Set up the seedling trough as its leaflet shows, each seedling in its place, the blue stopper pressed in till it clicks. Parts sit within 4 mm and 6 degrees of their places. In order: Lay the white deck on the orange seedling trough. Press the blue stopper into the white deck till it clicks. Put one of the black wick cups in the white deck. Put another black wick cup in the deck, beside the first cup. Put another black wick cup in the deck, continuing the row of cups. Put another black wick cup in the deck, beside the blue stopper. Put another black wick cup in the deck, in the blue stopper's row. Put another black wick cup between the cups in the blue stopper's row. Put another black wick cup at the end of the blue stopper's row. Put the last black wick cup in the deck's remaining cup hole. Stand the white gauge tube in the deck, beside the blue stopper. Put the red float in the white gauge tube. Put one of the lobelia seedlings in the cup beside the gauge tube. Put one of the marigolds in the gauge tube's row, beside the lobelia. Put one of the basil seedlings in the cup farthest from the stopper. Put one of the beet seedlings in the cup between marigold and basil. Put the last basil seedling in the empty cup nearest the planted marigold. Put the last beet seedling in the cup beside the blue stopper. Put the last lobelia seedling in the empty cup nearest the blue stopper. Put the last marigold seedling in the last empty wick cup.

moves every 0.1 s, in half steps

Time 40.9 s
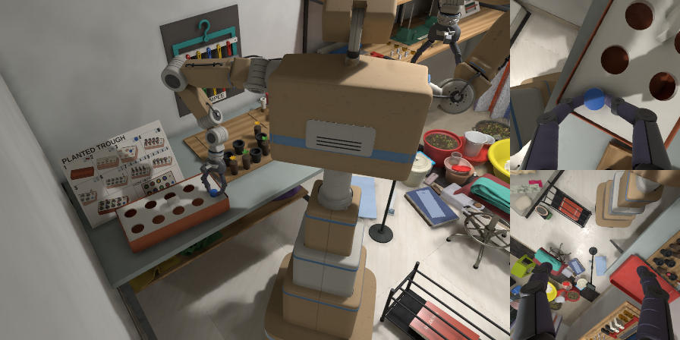C542 R642647541500600500405500531126t500426646i500574647e671579495 L444758516485595473412500547025t500520645i500479645e426642541

L500490498
hold
L502492498
hold
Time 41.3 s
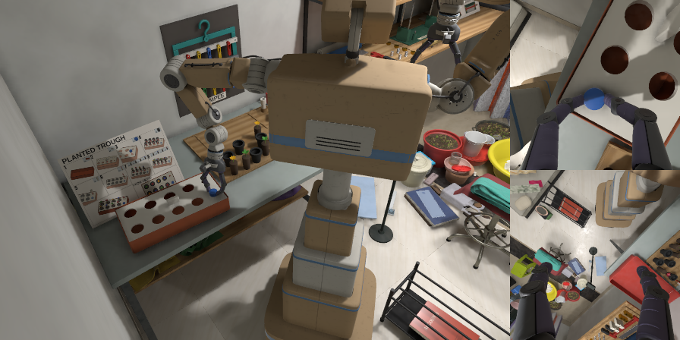C542 R642647542500600500405500531126t500426646i500574647e671579495 L444757516485595473412500547025t500520645i500479646e426641540

hold
hold
L502498498
L502500498t500473487i500539479
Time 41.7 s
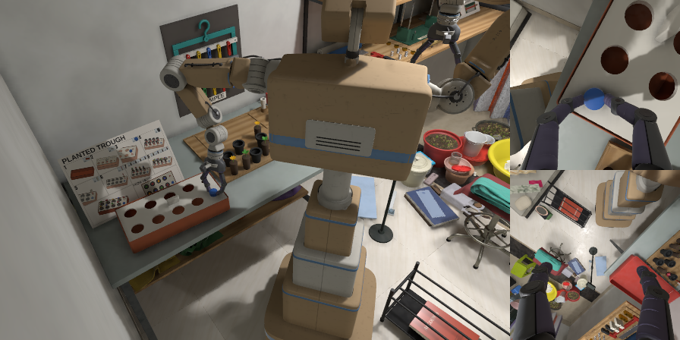C542 R642647542500600500405500531126t500426646i500574647e671579495 L444757516485595473412500547025t500520645i500479646e426641540

L502502498t500490497i500515496
Lt500501500i500499500
Lt500503500i500497500
Lt500504500i500496500
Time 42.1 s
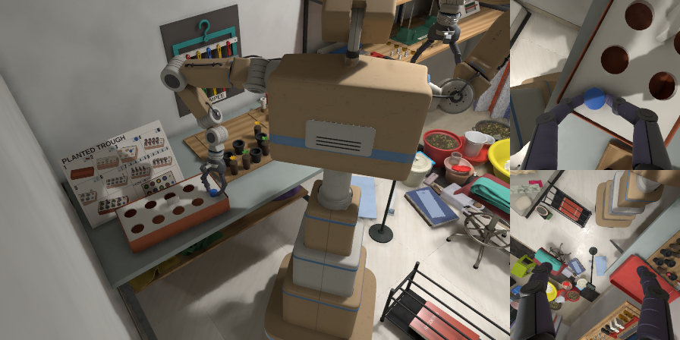C542 R642647542500600500405500531126t500426646i500574647e671579495 L444757516485595473412500547030t500523646i500476646e426642541

Lt500507500i500494500
hold
L502498498
hold
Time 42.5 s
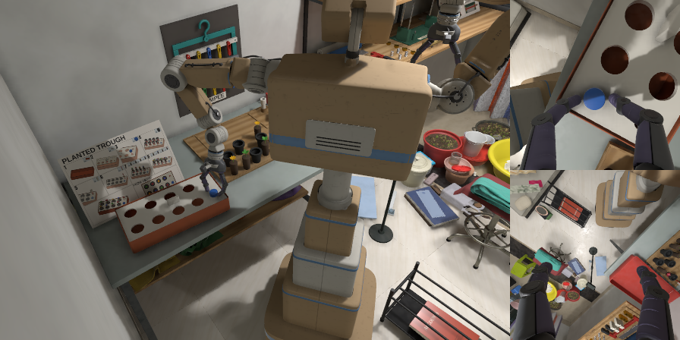C542 R642647542500600500405500531126t500426646i500574647e671579495 L444757516485595473412500547042t500529646i500471646e426642541

hold
L502500498
hold
hold
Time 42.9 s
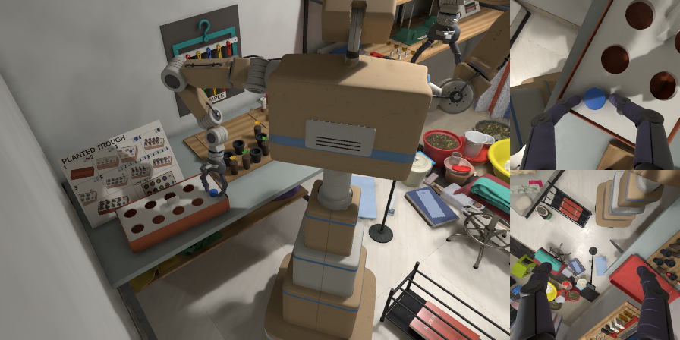C542 R642647542500600500405500531126t500426646i500574647e671579495 L444758516485595473412500547043t500530646i500470646e426642541

hold
L502486498
L504474502
L512466519502510500500
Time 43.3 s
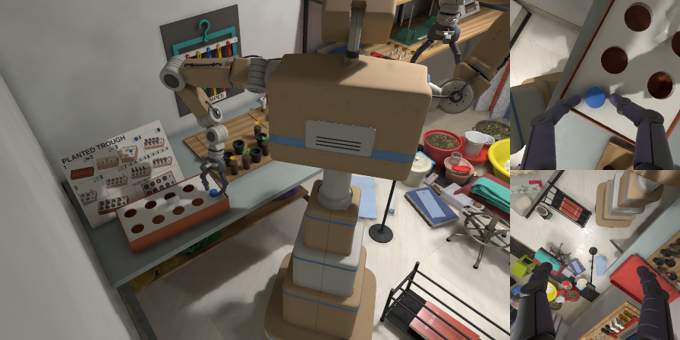C542 R642647542500600500405500531126t500426646i500574647e671579495 L444755516485595473412500547043t500530646i500470646e425640540

L523464540504520498500t500507500i500494500
L531468559506528497500t500514500i500486500
L538478566506532497500
L540484572506536495500
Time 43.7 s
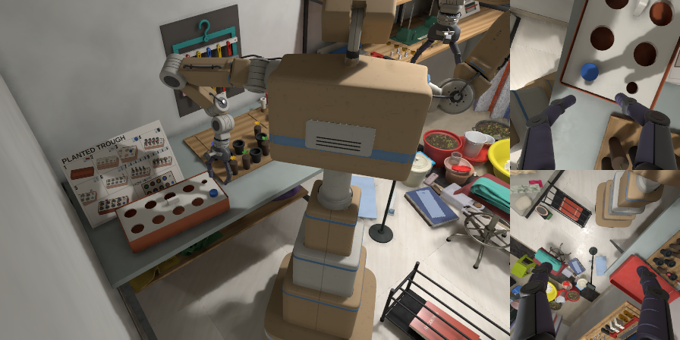C542 R642647542500600500405500531126t500426646i500574647e671579495 L450749528483596479422500563064t500541646i500460647e426640541

L540490572506536495500
L540492572506536495500
L540492572506536495500
L538492572504536496500
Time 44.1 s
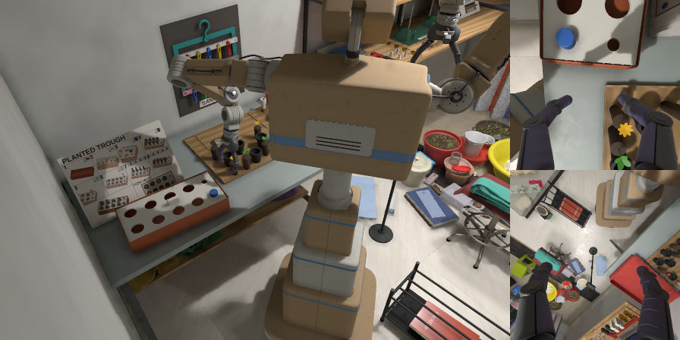C542 R642647542500600500405500531126t500426646i500574647e671579495 L458748544483598488441500581070t500544646i500457646e429644549

L538494570504536496500
L540494572504536496500
L540494570503534494500
L540492572503534494500
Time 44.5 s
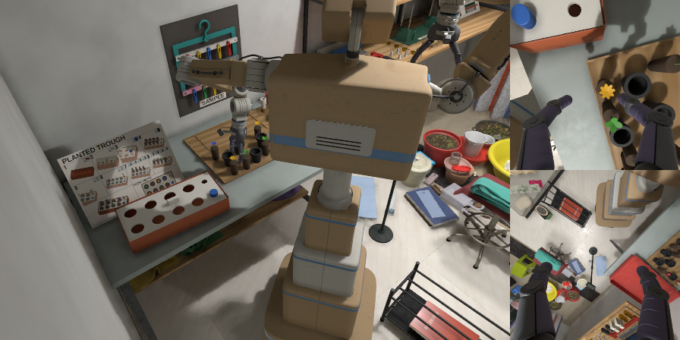C542 R642647542500600500405500531126t500426646i500574647e671579495 L466747558484598493461500592070t500544646i500457646e434648557

L538492572503536494500
L538492570503536494500
L538492572503536492500
L538492572501534492500
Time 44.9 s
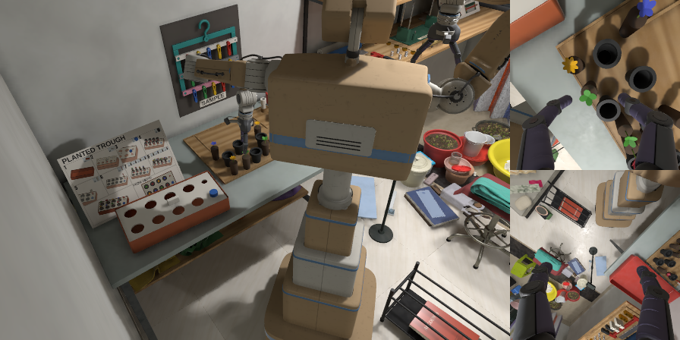C542 R642647542500600500405500531126t500426646i500574647e671579495 L475746576489599499490500600070t500544646i500457646e439649564

L538494572501534494500
L538494572501534494500
L541492574501536492500
L538492572501536492500e538494536
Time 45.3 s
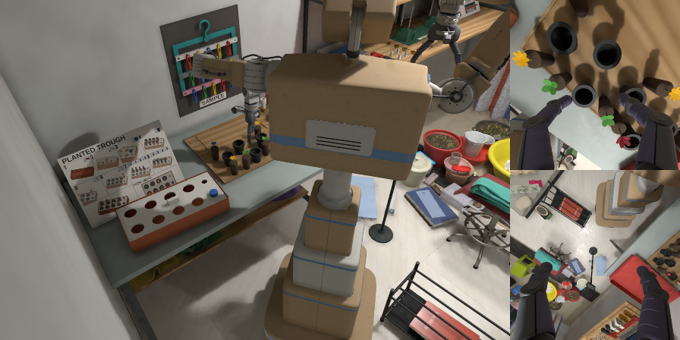C542 R642647542500600500405500531126t500426646i500574647e671579495 L483745592494600501516500599070t500544646i500457646e446650570

L538496570499534494500e540496536
L535498564499532494500
L533500559499530494500
L523504546500522496500
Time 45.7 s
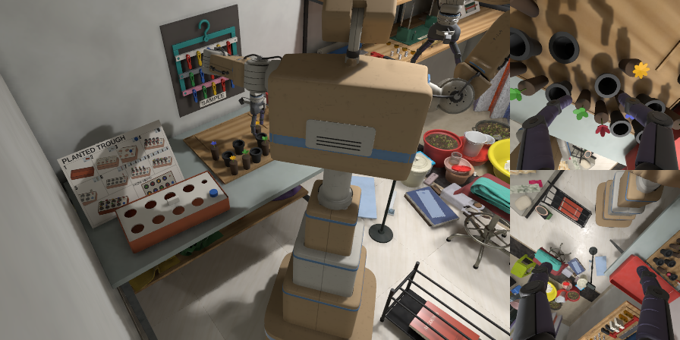C542 R642647542500600500405500531126t500426646i500574647e671579495 L490745607499600500539500592070t500544646i500457646e454650577

L518508530502516498500
L510508513
L502506502
L500504498500500500500
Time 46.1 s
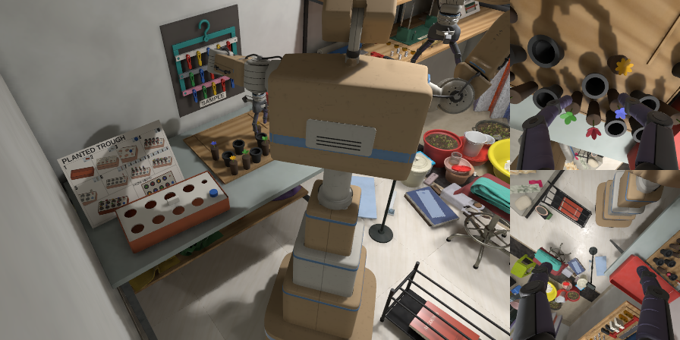C542 R642647542500600500405500531126t500426646i500574647e671579494 L493747611500600500546500589070t500544646i500457646e458651579

hold
hold
hold
hold
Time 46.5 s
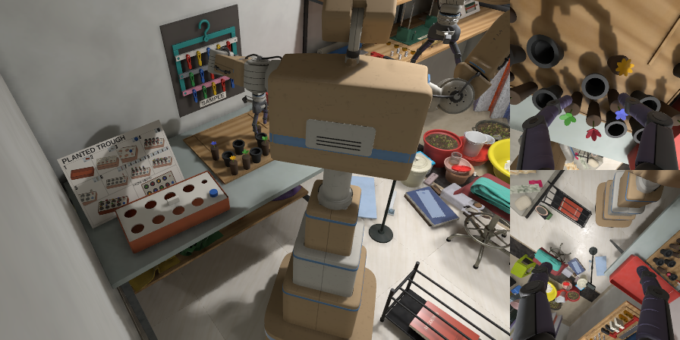C542 R642647542500600500405500531126t500426646i500574647e671579494 L493748611500600500546500589070t500544646i500457646e459651580

hold
L500494496
hold
hold
